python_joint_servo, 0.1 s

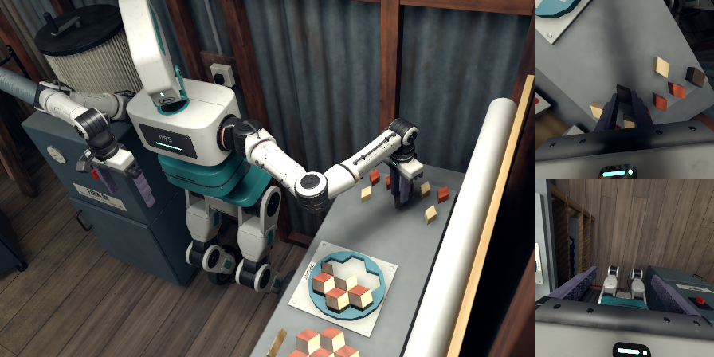R joints 134 3 -95 77 -47 97 -106, 370 42 1175, 0 0 -100, 0 -100 0, 128. L joints 94 59 82 95 -92 -94 -6, -71 667 946, -1 1 -100, -52 -85 0, 30. Torso joints 343. Base. Camera 877 923 2073, -55 -43 -71, -47 87 -16
right.servo_j([2.334, 0.057, -1.665, 1.340, -0.818, 1.700, -1.845])
right.gripper.move(0.128)
left.servo_j([1.633, 1.035, 1.431, 1.652, -1.607, -1.647, -0.099])
left.gripper.move(0.030)
torso.move(0.343)
base.move(0.000, 0.000, 0.000)

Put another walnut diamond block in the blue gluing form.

right.servo_j([2.334, 0.057, -1.665, 1.339, -0.818, 1.699, -1.846])
left.servo_j([1.628, 0.949, 1.383, 1.669, -1.623, -1.707, 0.090])
left.gripper.move(0.021)
